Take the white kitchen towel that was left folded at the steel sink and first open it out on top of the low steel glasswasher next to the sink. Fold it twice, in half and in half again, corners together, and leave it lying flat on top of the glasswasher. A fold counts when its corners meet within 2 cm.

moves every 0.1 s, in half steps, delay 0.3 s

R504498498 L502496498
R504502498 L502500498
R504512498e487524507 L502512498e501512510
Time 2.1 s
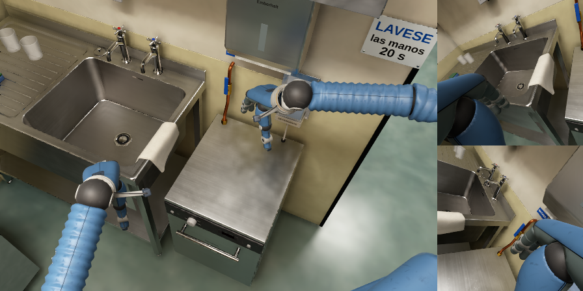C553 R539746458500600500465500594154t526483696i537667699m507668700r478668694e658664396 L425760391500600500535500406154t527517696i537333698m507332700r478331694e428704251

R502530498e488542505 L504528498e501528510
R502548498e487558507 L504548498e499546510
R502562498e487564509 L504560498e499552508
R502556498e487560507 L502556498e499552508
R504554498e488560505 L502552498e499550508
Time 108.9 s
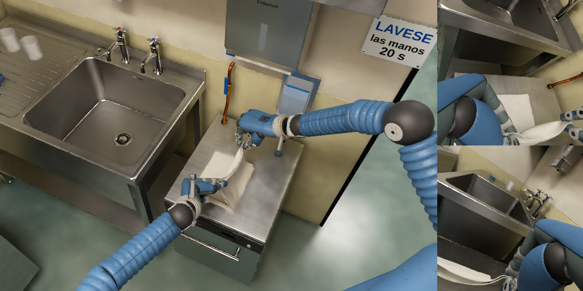C553 R531796477482598513424478561000t527563699i532587701m511572601r481569590e618662389 L507799430577542547563442448000t526440697i530414699m511428601r481431590e424722289

R460544521495512494500 L463540515467474485500e512502543
R460544521495512494500 L463540513465474485500
R462542519495512494500 L465538513467476485500
R477528512496508496500 L477526508479484490500
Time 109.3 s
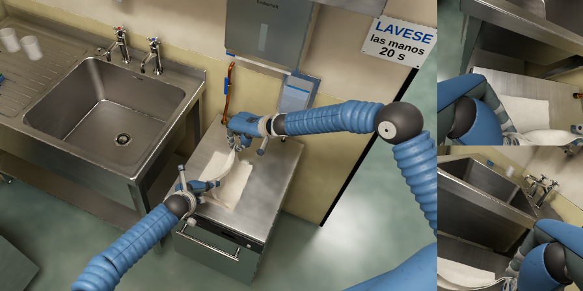C553 R523805480491599508428488568000t527563699i532587701m511572601r481569590e620675400 L499808433574544551562425475000t526439697i530415699m511428601r481431590e426720296

R492514505 L490512505490492495500
L500500500
Lt502483495i503515495
R504498498502500502500 Lt501489497i501509497m500500499r500499500
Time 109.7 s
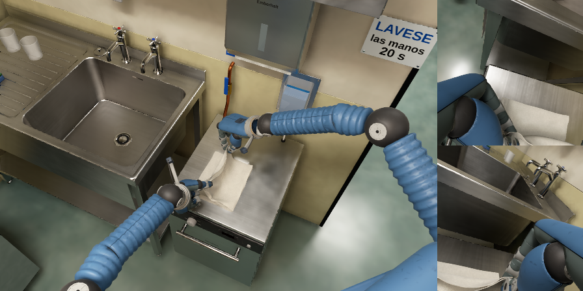C553 R517812483496600504432495573000t527563699i532587701m511572601r481569590e618686405 L493815436571546553557418496000t526439697i530415699m511428601r481431590e428720301

L502498498500500502500t501492498i501506498
Lt501491498i501507498
R502498496
hold
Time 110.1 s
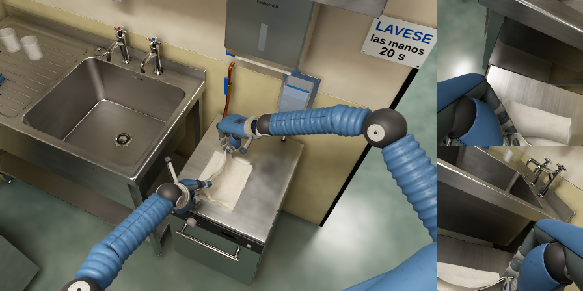C553 R517812483495600505432493573000t527563699i532587701m511572601r481569590e618685404 L493815436571546553556418496000t526440697i531414699m511428601r481431589e428720301

Lt501490497i501508497m500500501
hold
hold
hold
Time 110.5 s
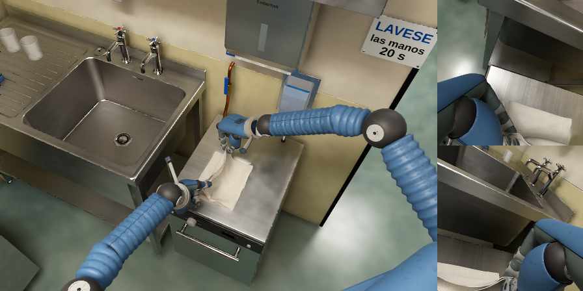C553 R517813484495600505432493573000t527563699i532587701m511572601r481569590e618685404 L492815436571547553557418496000t526440698i531414700m511428600r481430590e428720301

R496506504498504498500 L492500501494494499500
R489516511496506496500 L482504504488490501500
R483526515493508493500 L473508508482486500500
R483530515492510495500 L471512510482484500500t502489497i502511497r500501500
R485526515494510496500 L473514508482486498500t502486496i502513496
R485524513496508498500 L477514506484486499500t502484495i502515495
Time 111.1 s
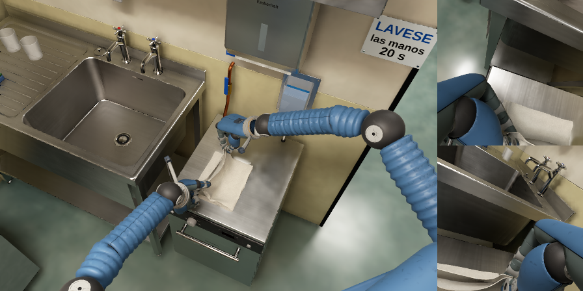C553 R516814484496600504433495574000t527563699i532587701m511572601r481569590e617688405 L491816436569548554557418500000t526439698i530413700m511428601r481430590e428720302

R485524511496506496500 L479516506486488501500t502481494i503517494
R485524509496506498500 L484518505488488501500t502479493i503519493
R487526509496506498500 L486522505490490501500t503478492i504520492
R487524507498506498500 L484522503492488501500
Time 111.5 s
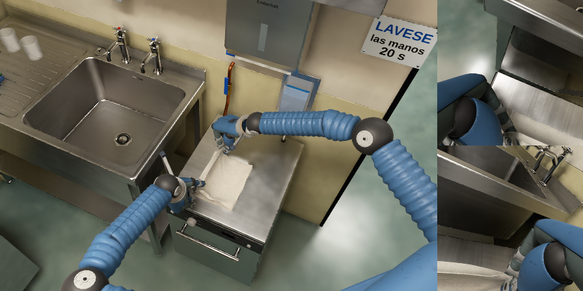C553 R513819487500600499438501578000t527563699i532587701m511572601r481569590e615699408 L486819438565553554555418514000t526440698i530414700m511428601r481431590e430719307

R487524507498504496500 L486522503492490499500
R490522505498504498500 L488522503492490499500
R494516501498504498500 L492514501i502520492
L496506500496496502500
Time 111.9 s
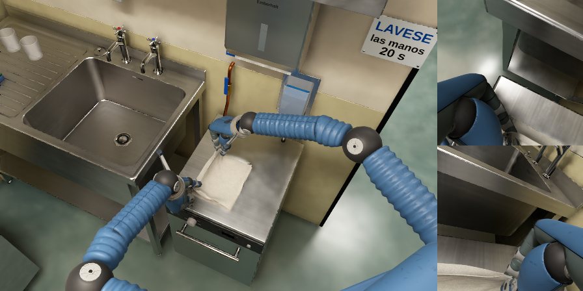C553 R510824489503600495440506580000t527563699i532587701m511572601r481569590e611709408 L482823439562557554554419523000t527440698i532415700m511428601r481431590e432719311

hold
hold
hold
R519472492506496503500 L517478491508506501500
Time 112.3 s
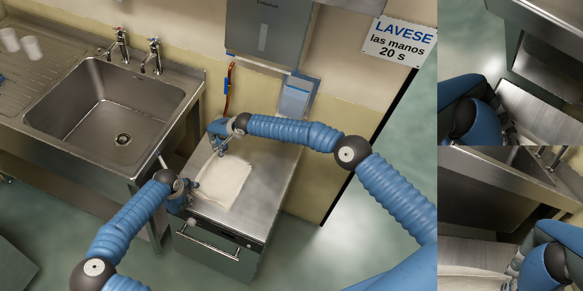C553 R508828490505600492442509581000t527563699i532587701m511572601r481569590e607717407 L480827440560558555552420529000t526440698i531415700m511428601r481431590e433720313

R533450485508494505500e539438513 L531460485514512501500
R548426480511492509500 L546444480522518502500
R552420474509492509500 L550438478524520504500
R552420474509490507500 L552438478524522504500
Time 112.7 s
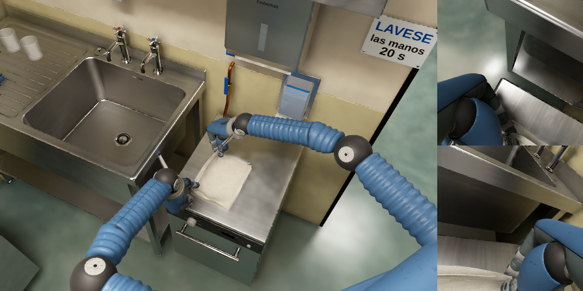C553 R509827489504600494442507581000t527563699i532587701m511572601r481569590e610710407 L481826440560558555553420527000t526440698i530415700m511428601r481431590e432719311

R553424472509490507500 L550438478524522502500
R557426473509490507500 L554440477524522502500
R561428469507490507500 L558438475528524504500
R567432464507490507500 L569440472529524509500
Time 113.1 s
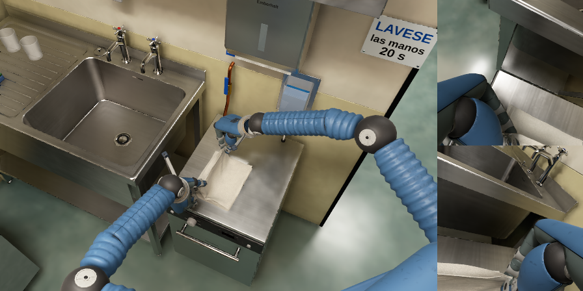C553 R516816486499600501438499579000t527563699i532587701m511572601r481569590e617692407 L489817437564553556557418512000t526440698i530415700m511428601r481431590e430717306

R574438458507488507500 L573442470531526513500e489506469
R580442457507488507500e482422430 L575442468533526515500
R582446455508488505500e482434432 L575442466535526515500
R580452455508490505500e510444457 L575444466533526513500
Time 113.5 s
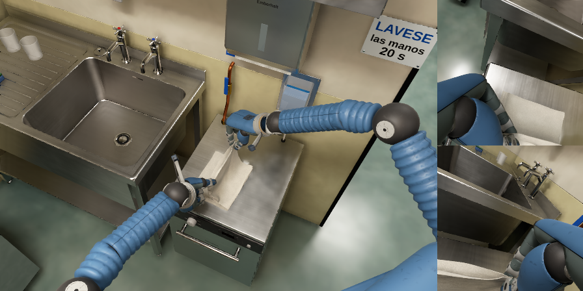C553 R526803483493599507434490574000t527563699i532587701m511572601r481569590e619672398 L498807434570546554560420491000t526440698i530415700m511428601r481431590e428716299

R582462455506490504500e542452483 L573450466531524513500
R571478464e552466506 L564466473523520510500
R555500473500496500500e552484525 L552488478515514507500
R534520479e537502533 L533506485
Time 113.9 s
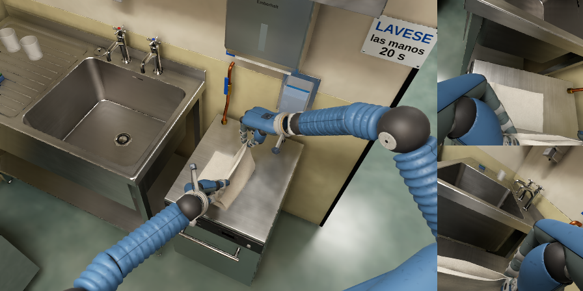C553 R540791476485598515429479568000t527563699i532587701m511572601r481569590e612655378 L512796428574542552564432464000t526440698i530415700m511428601r481431590e426717293

R517526487e519516532 L519514490502504500500
R492524499494500496500e505526533 L494514499494500496500
R465520513494502496500e501536540 L469512511489496493500t502479493i503518493
R442520525493504493500e502546548 L448512522483490491500t502483495i502514495m500500499
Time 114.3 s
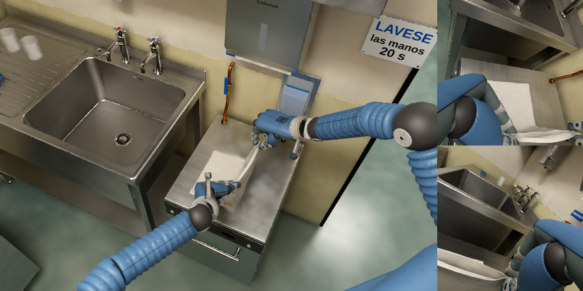C553 R549791472484597516428477566000t527563699i532587701m511572601r481569590e617652379 L520795424576542550564439454000t526440698i530415700m511428601r481431590e426720293

R433522528495506494500e501554554 L439516527481488490500t502481494i503517494
R433532530495508494500e501566560 L438526527477484488500t503479493i504519493
R433542530494508496500e498580566 L438540527473480488500t503478492i504520492
R431554530494508496500 L438554527469474489500m500500501
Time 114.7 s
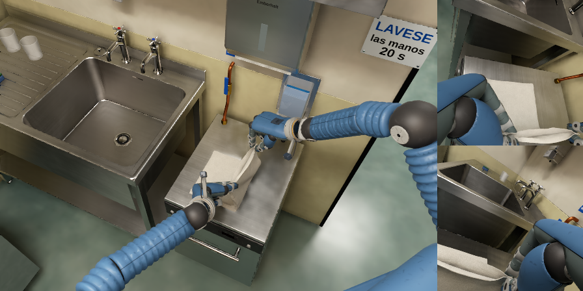C553 R542796475488599512428483568000t527563699i532587701m511572601r481569590e618658386 L515798427576542550563433461000t526440698i530415700m511427601r481431590e426718293

R431560530494510496500 L438560527469472489500
R431562530494510496500 L436560527469472489500
R433562530492510495500 L438560525469474489500
R450546522496506498500 L454542518477480492500
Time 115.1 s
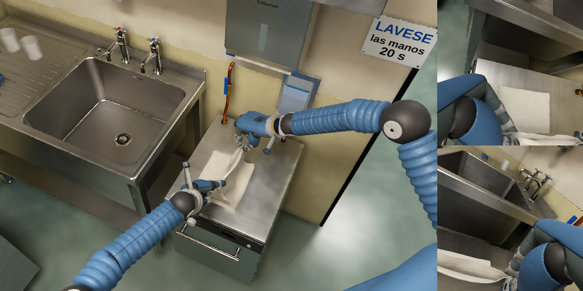C553 R532803480493599508431489571000t527563699i532587701m511572601r481569590e619667395 L504804431574543551560424478000t527440698i532415700m511428601r481431590e427716296

L477522510
hold
R503492494504500504500
Lt501482494i501515494m500500499
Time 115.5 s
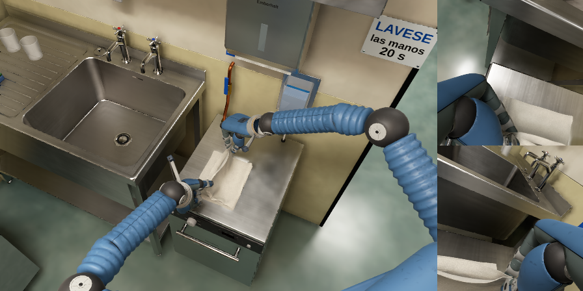C553 R521814485499600502435498576000t527563699i532587701m511572601r481569590e619686405 L493815436570548554556417501000t527440698i532415700m511427601r481431590e429717303

R500500496 Lt501489497i500509497r500499500
R500502498 Li501508497
hold
Li501509497
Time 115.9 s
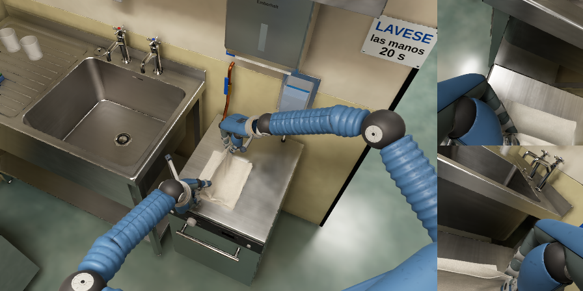C553 R520814485497600503435496576000t527563699i532587701m511572601r481569590e617686404 L492816436569549554556417504000t527440698i531415700m511427601r481431590e429717304

hold
hold
R492506501498502498500 L494502501496496500500
R484514505495504494500 L484508505490492499500m500500501
R475522508491506491500 L475512508488488499500
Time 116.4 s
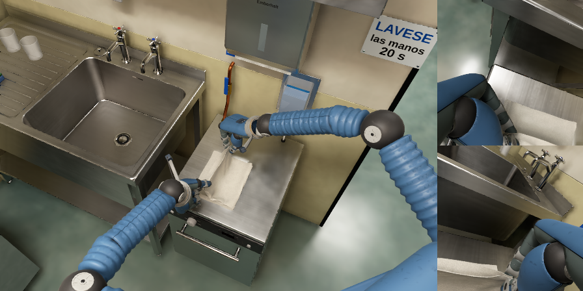C553 R520815485497600503435496576000t527563699i532587701m511572601r481569590e617686404 L492816437568549554556417504000t526439698i530414700m511428600r481430590e430717304

R475524510491508493500 L473514510486488497500t502487496i502511496r500501500
R475524510490506495500 L475514508488488497500t502485495i502513495
R477522508492506495500 L479514508488488497500t502483495i502515495
R479522508494504496500 L482516504490488499500t502481494i503518494
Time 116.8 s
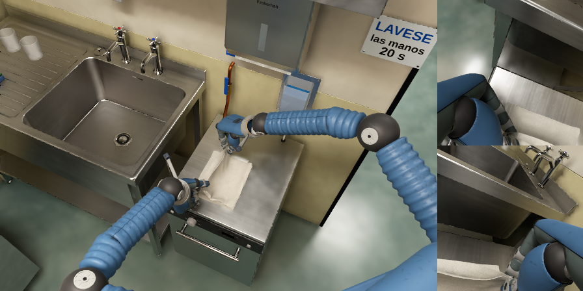C553 R517817486501600500436500577000t527563699i532587701m511572601r481569590e616693407 L490818438566551555555417509000t526440698i530414700m511428601r481430590e430717306

R481522506496504496500 L484518505492490499500t503479493i504520493
R483522507496504498500 L486520505492490499500t503477492i504521492
R485522507496504498500 L488520505494490497500
R483520507496504498500 L490520505494490497500
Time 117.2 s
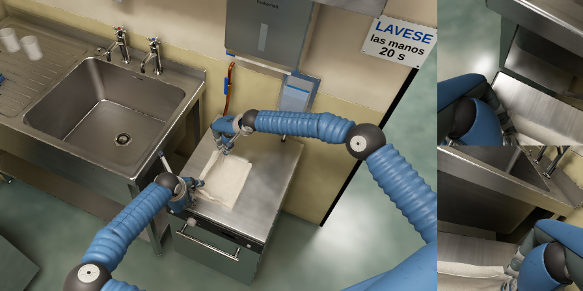C553 R512823488506600493440509579000t527563699i532587701m511572601r481569590e611709408 L485822440563554556552417520000t526440698i530415700m511427601r481431590e432718310

R488520505498504498500 L490520505494490497500
R494512499498502498500 L494512501t502479493i502518493
L496504500498496500500t502482494i502515494m500500499
R504498494502500500500 Lt502484495i502514495r500499500
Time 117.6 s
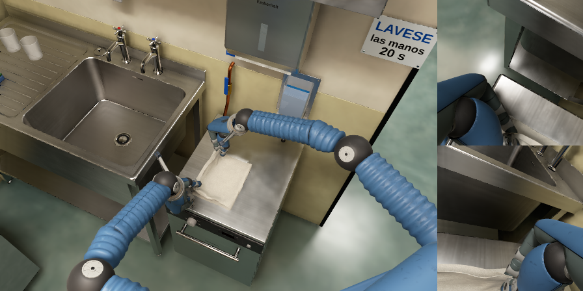C553 R509827490508599489441513580000t527563699i532587701m511572601r481569590e607719406 L482826441561555557550417526000t526440698i532415700m511427601r481431590e433719312

Lt501489497i501509497
R507496493
hold
hold
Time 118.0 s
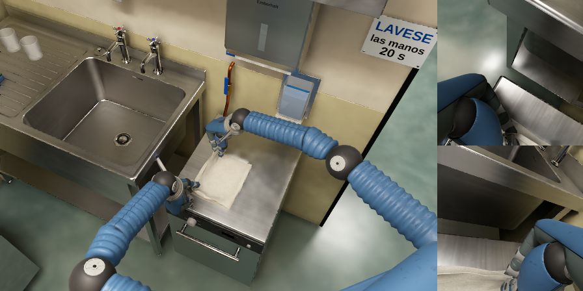C553 R508829490509599488442515580000t527563699i532587701m511572601r481569590e603726404 L481828441560555558548417529000t526440698i531414700m511427601r481431589e433720313

hold
hold
Lm500500501r500501501
Rt501516494i501482493m500499504r500499504 Lt501493498i501505498m500500503r500502504
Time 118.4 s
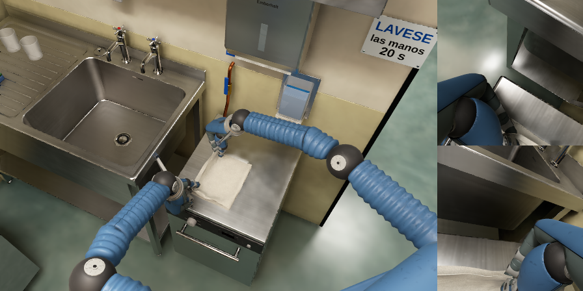C553 R508829490508599489442514581000t527563699i532587701m511572601r481569590e603725404 L481828441560555558548417529000t526440698i530414700m511428601r481430590e433720313

Rt500502498i498498498m500499509r500498508 Lt501500499i500497499m499502511r500502508
Rt500492499i498509499m500496514r500497514 Lt501505500i499490501m499501511r500505512
Rt500490500i498511499m499498513r500497511 Lt501507500i499491500m500501507r500503511
Rt501490501m499501509r500499507 Lt500505500m500500503r500501508
Rt500496500i499503500m500501503r500500503 Lm500500504
Rt501500500i500499500m500501501
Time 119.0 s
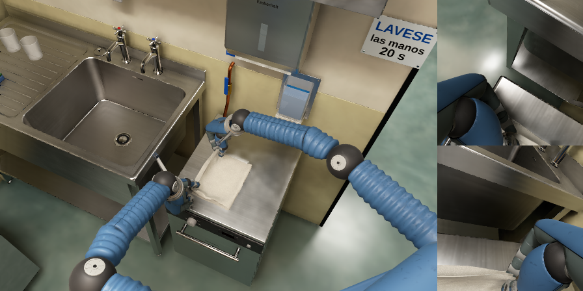C553 R508829490508599489442514581000t526559697i530591700m511568614r482565602e603725405 L481828441560555558548417529000t527442698i530408700m511429612r482436601e433720313

R504494494t499500500i500499500 Lt500501500m500500504
R500494500506500504500t500499500 L498492498m500500503
R492494505509498507500t500498500i500502500 L492486499t500502500i499498500m500500503
R487494509513498509500 L488482499m500501502
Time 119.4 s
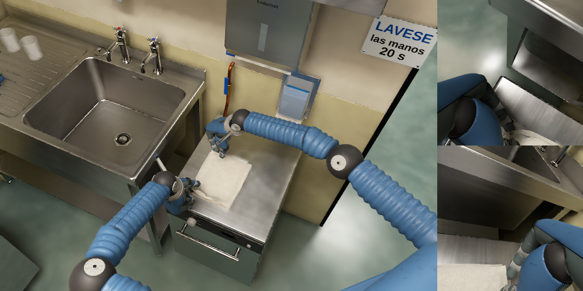C553 R508829490508599489442514581004t527553698i529597700m511570619r482565606e603725404 L481828441560555558548417529003t527446698i530404700m511429616r482435606e433720313

R483492511513498511500t500498500i500503500 L486480499t500502500i500498500
R485494511515498511500 L484482497i500498500
R485492513515498511500t500498500i499502500 L482484494t500502500i500497500
R485492515515496511500 L479488492
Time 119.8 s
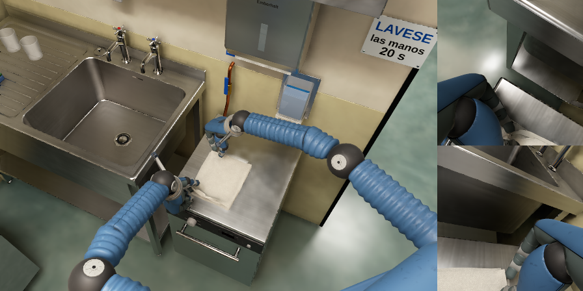C553 R506829492506600493442509581006t526551698i529598700m511570620r482565607e604724405 L479826441560555558548417529005t526447698i529403700m511430620r482435606e433719312

R485490515515496513500t500498500i499502500 L475492492t500503500i499497500
R485490517517496513500 L473492492
R486490519517498513500t500498500i499503500 L473492492t500503500i499498500
R485490517517498513500i500502500 L473492492
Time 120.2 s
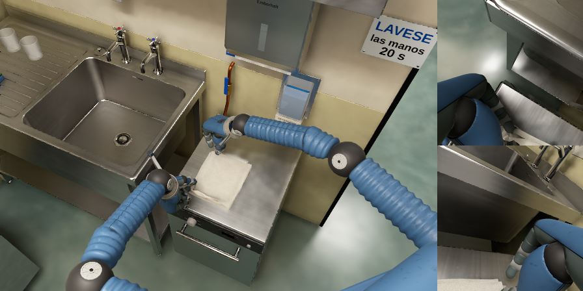C553 R502828496500600501440499580010t526549698i529600700m511570620r482565607e604722405 L476824441560555558548417529008t526449698i529400700m511430620r482435606e432719310

R487486517517496513500t501497500i500504500 L473488490t500503500i499497500
R493462513515494513500 L475464482e493504485
R505432508513494511500t500497500i499504500 L478436470t500503500i499496500
R526408500507490507500 L483416458
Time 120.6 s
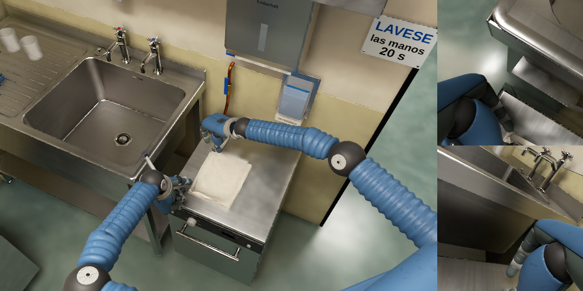C553 R498828501492599511439487578013t526547698i528602700m511570620r482565607e603721404 L471824440560555558548417529013t526453698i528398700m511430620r482435606e431719308

R547404488502484500500t500498500 L488414451500502502500t501502500i500497500
R574420476495476492500 L496428448500504504500
R591432470489472487500i500501500e646478577 L502442448499506506500
R599438464485468485500t500499500 L506452448499506506500t500501500
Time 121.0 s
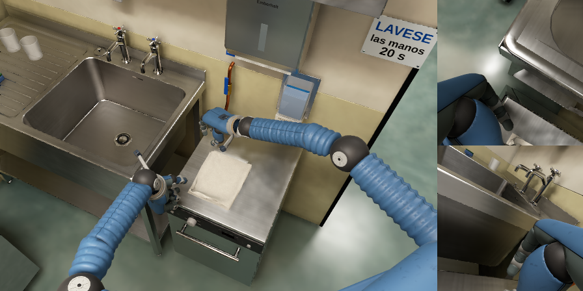C553 R497819504484597518438476574018t526544698i528606700m511570620r482565607e604711404 L466815435560555558548417529018t526456698i528395700m511430620r482435606e428717301

R602434462483466485500t500499500i500502500 L507456446499506506500
R602434460481464484500t500499500 L507454446499506506500t500501500i499499500
R598438462481466484500i499501500 L507456446499506506500
R571456472485476489500 L505468464
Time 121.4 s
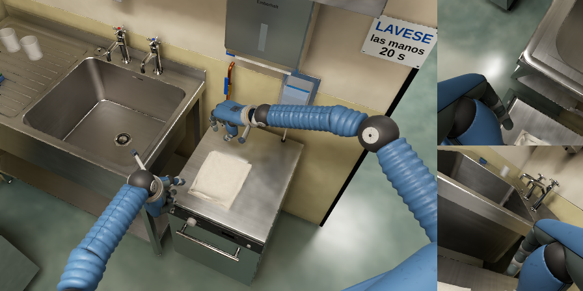C553 R512807501489598514426482565019t526543698i528606700m511570620r482565607e624698412 L466805426559557557552419528019t527457698i528393700m511430620r482435606e426712291

L504484480
hold
R504500498496498500500
hold
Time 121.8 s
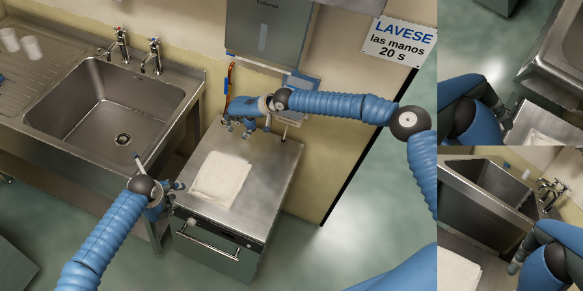C553 R528797494496600505414494551021t526542698i528607700m511570620r482565607e646696419 L466797418558559556556421526020t527458698i528393700m511430620r482435606e424710282

Ri501500500
Rm499500500
R502494496
L502496498
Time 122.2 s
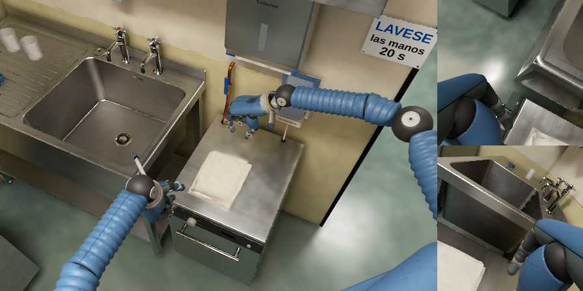C553 R529797494497600502413496549021t526542698i528608700m511570620r482565607e648698420 L466798417559559555555421526020t527458698i528393700m511430620r482435606e424710282

R502496496 L504496498
R504496496
hold
hold
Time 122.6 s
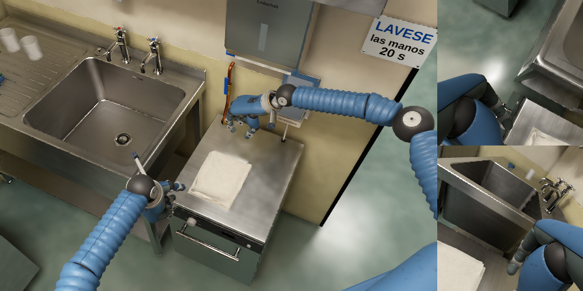C553 R529797494496600502413496549021t526542698i529607700m510570620r482565607e648698420 L466797417559559555556421526020t527458698i528393700m511430620r482435606e424710282

hold
R497530488498500498500t500497500i499503500 L502496498
R492564477498498496500t500495500i499505500
R489594469497496494500t500495500i499505500
